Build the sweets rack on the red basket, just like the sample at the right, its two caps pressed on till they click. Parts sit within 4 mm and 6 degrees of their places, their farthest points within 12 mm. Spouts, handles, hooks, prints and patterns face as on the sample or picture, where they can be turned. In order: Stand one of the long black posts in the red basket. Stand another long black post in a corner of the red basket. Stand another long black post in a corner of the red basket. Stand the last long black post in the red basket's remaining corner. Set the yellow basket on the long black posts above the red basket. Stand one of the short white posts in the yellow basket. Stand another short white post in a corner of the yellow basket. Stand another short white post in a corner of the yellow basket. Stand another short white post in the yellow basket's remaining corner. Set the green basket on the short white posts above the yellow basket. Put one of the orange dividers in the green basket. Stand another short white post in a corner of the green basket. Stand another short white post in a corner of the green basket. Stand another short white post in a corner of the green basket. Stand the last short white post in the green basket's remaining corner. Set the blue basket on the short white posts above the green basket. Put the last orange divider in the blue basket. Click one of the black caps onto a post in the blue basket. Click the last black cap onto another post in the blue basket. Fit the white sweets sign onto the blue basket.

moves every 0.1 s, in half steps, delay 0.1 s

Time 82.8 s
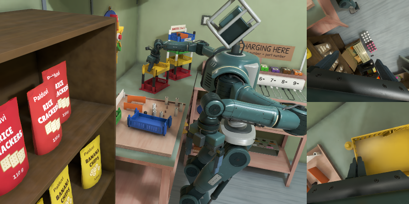C525 R500650708475596516553500585002e589598691 L547636428500600500563500422110e621594437

R502500498
hold
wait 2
R502504500
R502508500
R500512500
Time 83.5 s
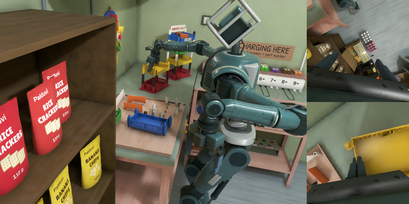C525 R501650708475595516553500585002e589598691 L547636428500600500563500422110e621594437

R500512500
R500512500
R500512500
R502512500
R502514500
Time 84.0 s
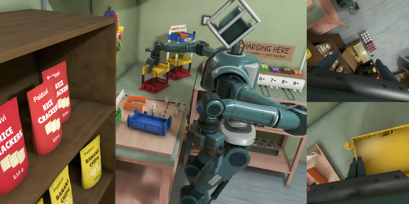C525 R501653708475595516553500585002e589599691 L547636428500600500563500422110e621594437

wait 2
R500510500
R500504500
R498502500
R498502500500500500513
hold
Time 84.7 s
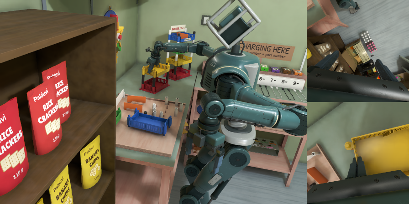C525 R501653708475595516553500585002e589599691 L547636428500600500563500422110e621594437

hold
hold
R500496500
R500478500
R500456500
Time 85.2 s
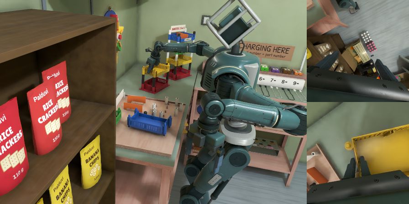C525 R501652708475595516553500585015e589598691 L547636428500600500563500422110e621594437

R503428495502504502500e504474501 Le498500500
R509414484503510504500
R521424458505514505500
R534454431505516505500
R542490417505520507500
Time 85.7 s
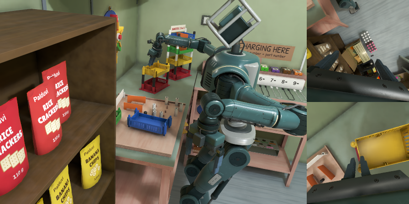C525 R504635702473594521559499581015e594593692 L547636428500600500563500422110e621594437

R544518410505522507519
R545538412505522507500
R545546414505522507500
R543552417505524507500
R544556419505524507500
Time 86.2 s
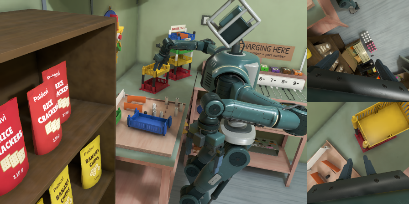C525 R515641679472591531574500568034e599596693 L547636428500600500563500422110e621594437

R542558421505522505500
R542558421505520505500e462510493
R540558421507520505500e449518489
R537556426507520505500e440526485
R531552437505514503500
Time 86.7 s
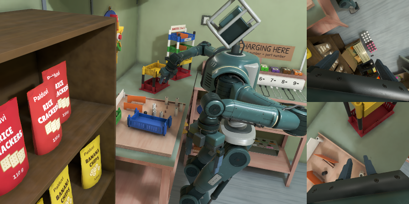C525 R525655660474587541584500554034e591599692 L547636428500600500563500422110e621595437

R524544453505510503500
R517534470
R511528482
R504516491
hold
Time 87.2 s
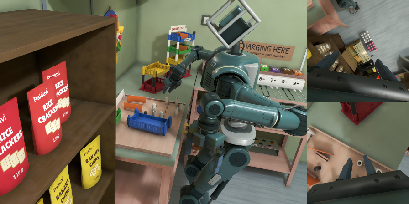C525 R531666649475585546588501547034e581606688 L547636428500600500563500422110e621595437

hold
hold
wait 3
R500520500500500498500
R500540500500502498500
R500550500
